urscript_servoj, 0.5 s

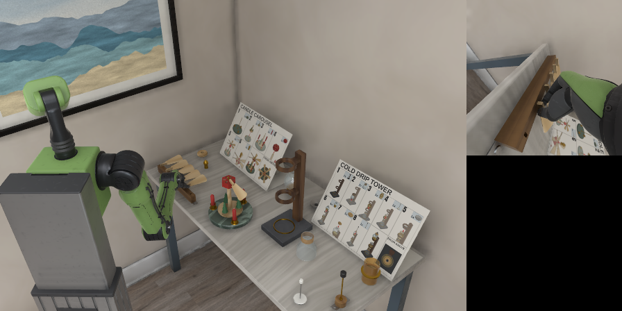R joints 10 5 88 -43 -53, 603 -235 791, 44 -55 -71, 78 63 0, 0, tips 15 36 124, 16 55 125, 7 44 69, -10 40 61. Torso joints 717. Base. Camera -1039 -594 2052, 83 6 -55, 5 -100 -4
servoj([0.1760, 0.0856, 1.5284, -0.7434, -0.9190])
rq_move(255)
set_thumb([0.015, 0.036, 0.124])
set_index([0.016, 0.055, 0.125])
set_middle([0.007, 0.044, 0.069])
set_ring([-0.010, 0.040, 0.061])
set_torso([0.717])
set_base([0.000, 0.000, 0.0000])

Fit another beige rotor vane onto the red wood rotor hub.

servoj([0.1765, 0.0856, 1.5689, -0.7842, -0.9190])
rq_move(254)
set_thumb([0.016, 0.049, 0.121])
set_index([0.018, 0.043, 0.121])
set_middle([0.007, 0.044, 0.063])
set_ring([-0.010, 0.041, 0.057])
set_base([0.000, 0.000, 0.0003])
